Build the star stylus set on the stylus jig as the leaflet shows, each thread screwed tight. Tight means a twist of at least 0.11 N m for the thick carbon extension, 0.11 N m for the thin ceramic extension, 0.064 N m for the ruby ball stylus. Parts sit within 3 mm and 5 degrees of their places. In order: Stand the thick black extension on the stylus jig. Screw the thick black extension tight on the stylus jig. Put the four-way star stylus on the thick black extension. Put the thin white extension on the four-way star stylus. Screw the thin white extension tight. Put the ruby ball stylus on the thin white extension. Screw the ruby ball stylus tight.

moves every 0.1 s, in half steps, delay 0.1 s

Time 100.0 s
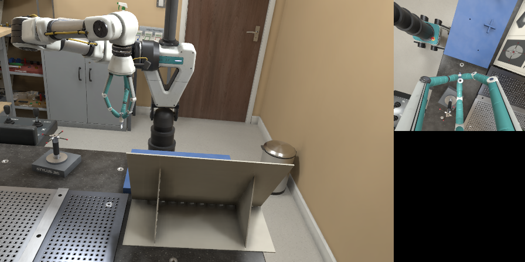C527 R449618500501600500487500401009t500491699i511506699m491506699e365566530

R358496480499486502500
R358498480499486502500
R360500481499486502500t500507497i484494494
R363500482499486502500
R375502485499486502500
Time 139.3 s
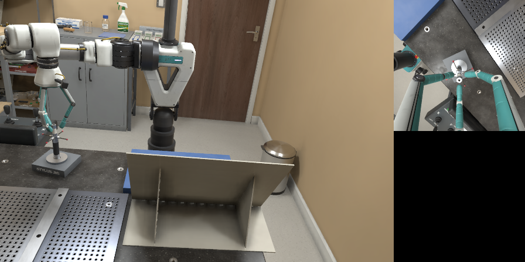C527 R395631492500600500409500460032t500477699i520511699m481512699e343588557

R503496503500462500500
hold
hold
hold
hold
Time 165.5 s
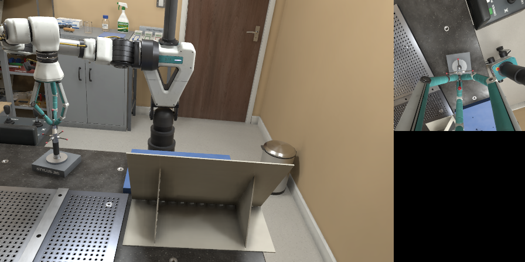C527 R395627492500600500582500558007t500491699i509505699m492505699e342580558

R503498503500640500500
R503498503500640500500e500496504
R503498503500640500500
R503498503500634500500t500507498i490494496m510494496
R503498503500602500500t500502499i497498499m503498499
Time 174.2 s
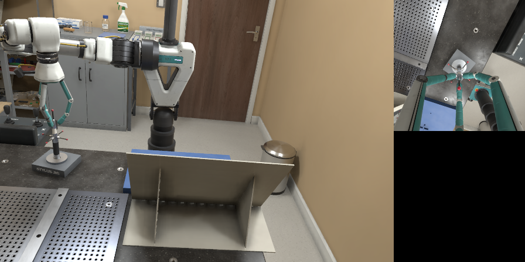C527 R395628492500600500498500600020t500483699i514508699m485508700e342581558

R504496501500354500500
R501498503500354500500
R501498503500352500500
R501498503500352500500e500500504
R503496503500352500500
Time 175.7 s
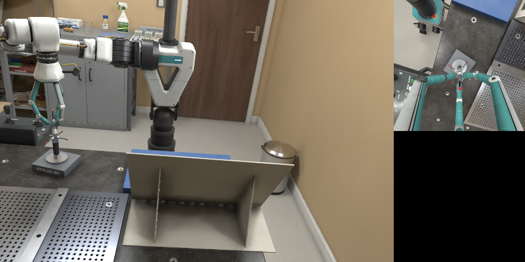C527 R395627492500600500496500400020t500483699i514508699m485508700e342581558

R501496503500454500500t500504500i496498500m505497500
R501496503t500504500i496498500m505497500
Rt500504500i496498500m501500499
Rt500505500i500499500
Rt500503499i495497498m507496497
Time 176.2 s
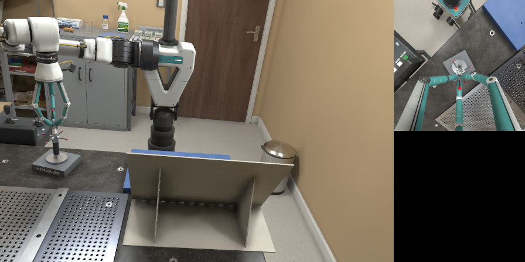C527 R395627492500600500534500406010t500489700i510506700m490505700e342581558

Rt500506497i490494496m513492496
R504498501499508502500t500506497
R503498503500546500500m511494496
R503498503500590500500i490495496
R503498503500624500500e500498506
R503498503500638500500i490496496
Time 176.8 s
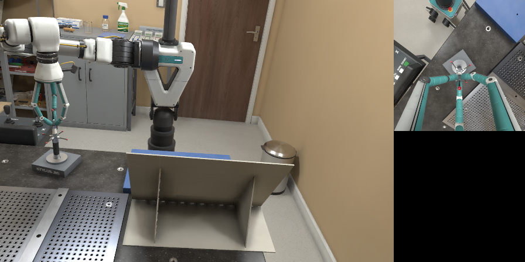C527 R395627492500600500522500402007t500490699i509505699m492505700e342581558

R503498503500644500500t500508497i488496495m510492495
R503498503500646500500t500509497i486495495m512491495
R503498503500648500500t500510496i485494494m513490494
R503496503500648500500
R503496503500648500500t500509497e500498504
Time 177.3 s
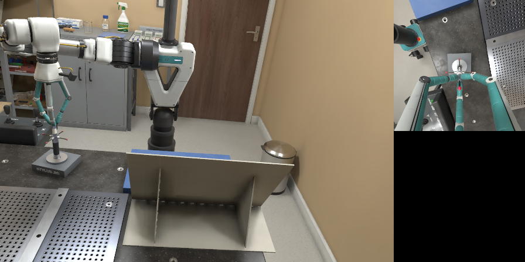C527 R395627492500600500425500434007t500490699i509505699m492506699e342581558

R501496503500646500500i485495494
R502496501499646502500
R501498503497646501500
R503498503497648501500
R501498503498648499500e499498508
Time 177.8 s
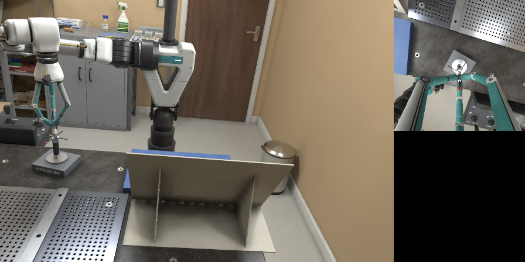C527 R395627492500600500405500530007t500490699i509505699m492505699e343581558

R501498503500648500500i484495494m512489494
R501496503500648500500
R501498503500646500500
R501498503500646500500
R503498503500646500500
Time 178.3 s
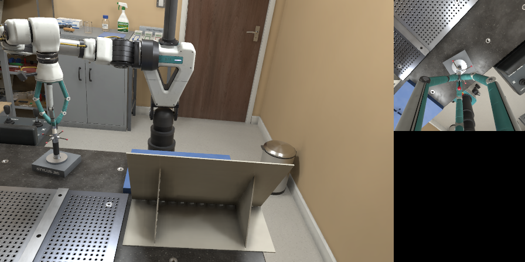C527 R395628492500600500477500597007t500490699i509505699m492505699e342580558

R503496503500648500500
R501496503500648500500e501498503
R501498503500648500500
R501498503500646500500
R503498503500646500500
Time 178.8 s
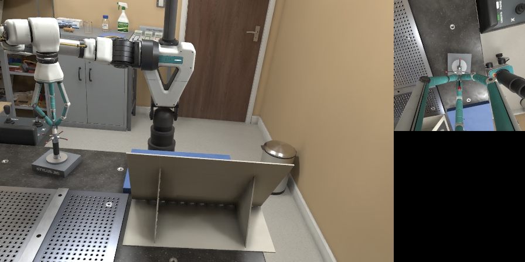C527 R395628492500600500564500577007t500490699i509505699m492505699e342580558

R503496503500646500500
R503496503500648500500e500496504
R501496503500648500500
R501496503500640500500t500507497i489497496m510493496
R503498503500606500500t500502499i496499499m503497499
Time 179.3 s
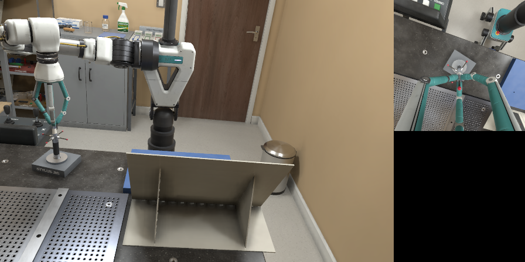C527 R395628492500600500597500475007t500490699i509505699m492505699e342580559

R503498503500558500500t500499500i501500500m499500500
R503498503500484500500t500499500i501501500m499500500
R501498503500422500500t500498500i501501500m498501500
R501498503500380500500t500498500i502501500
R501496503500362500500t500496500i503502500m497502500e498502506
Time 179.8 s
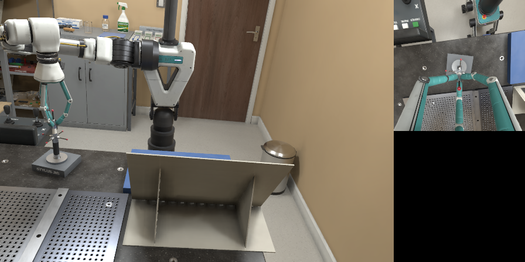C527 R395628492500600500586500449011t500488699i510506699m489506700e342580559

R503496503500356500500t500497500i503502500m496502500
R503496503500354500500
R504498501499354502500t500499500i502501500
R502498501499352502500t500499501
R501498503500352500500e497502507
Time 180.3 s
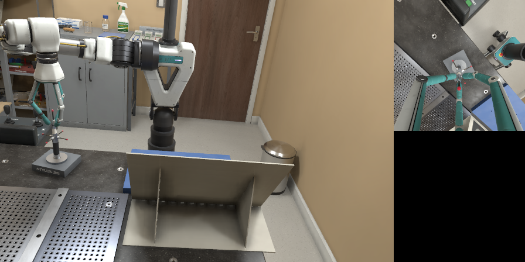C527 R395628492500600500590500544019t500484699i514508699m485508700e342580558

R501496503500352500500
R501496503500354500500
R503496503500354500500
R503498503500354500500
R503498503500354500500
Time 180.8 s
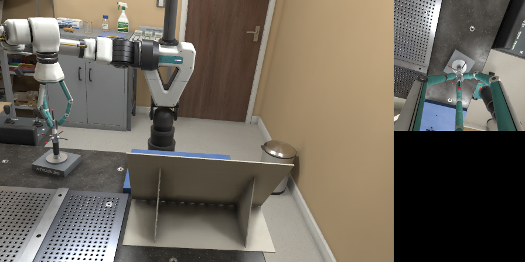C527 R395628492500600500509500600021t500483700i515508699m485508700e342580558

R501498503500352500500e500498506
R501498503500352500500
R502496501498352499500
R503496503500354500500
R503498503500354500500
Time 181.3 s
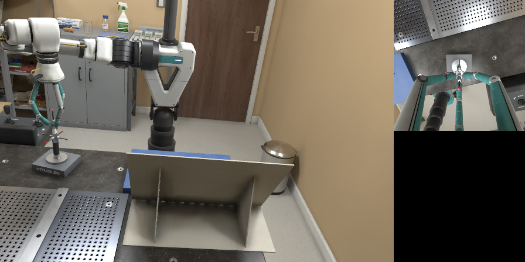C527 R395628492500600500425500567021t500483700i515508699m485508700e342580558

R503498503500354500500
R502496501500354500500
R501496503500352500500e500498506
R501496503500352500500
R503496503500352500500
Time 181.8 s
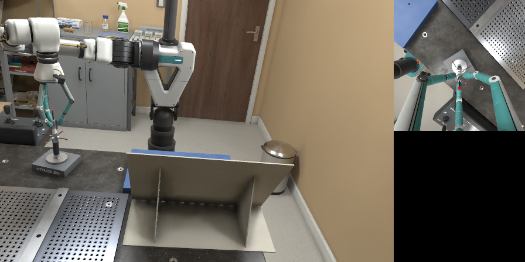C527 R395628492500600500408500461021t500483700i515508699m485508700e342581558

R503498503500354500500
R501498503500354500500
R501498503500354500500
R501498503500360500500t500504500i498499500m503499500
R502498501500394500500t500506500i496498500m505498500
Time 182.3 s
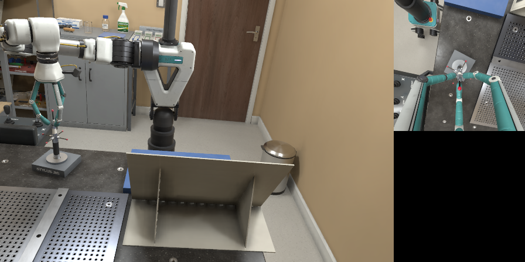C527 R395628492500600500486500401021t500483700i515508699m485508700e342581558

R502498501500436500500t500506500m505497500
R503496503499470502500t500506500i496498500m505497500
R503496503t500506499i496498500m505497499
Rt500501499i496498500m501499499
Rt500504498i498499499m504498498
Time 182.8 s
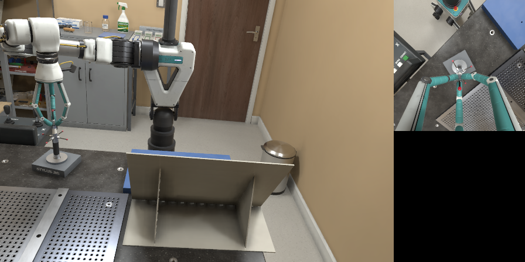C527 R395628492500600500533500406009t500490700i510506700m490506700e342582558

R502498501500500500500t500508497i494496497m509495496
Rt500511497i491494496m512493496
R501496503500524500500t500510497
R504496501500568500500e500496504
R504496501500608500500
R504496501500634500500i490495496
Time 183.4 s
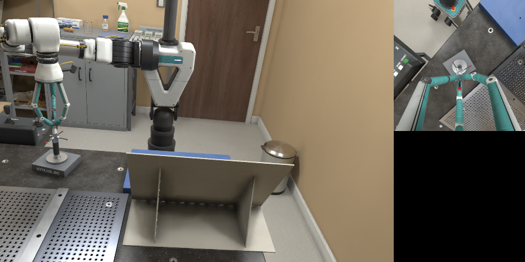C527 R395628492500600500527500404007t500491700i509505699m491505700e342581558

R503496503498642499500
R503496503498646499500t500511496i488495495m512491494
R501496503498646499500t500512496i487494495m513490494e498498510
R502496501500646500500i486493494m514490493
R502496501500646500500m514490494
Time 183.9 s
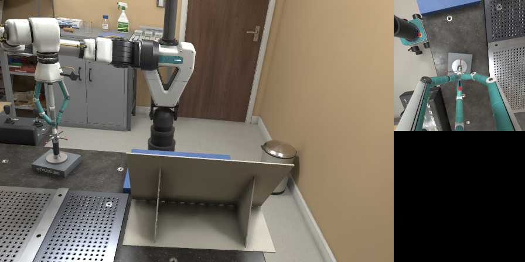C527 R395628492500600500432500427007t500491700i509505699m492505700e342581558

R501498503500648500500
R501496503500648500500
R501496503500648500500
R501496503500646500500
R501496503500646500500e500498504
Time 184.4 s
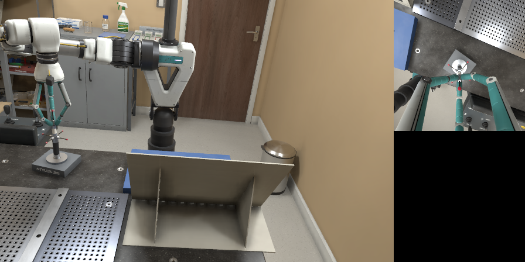C527 R395628492500600500402500521006t500491700i509505699m492505700e342581558

R501496503499646502500
R501496503499648502500
R503496503499648502500
R503496503500648500500
R500496504500646500500e500498504
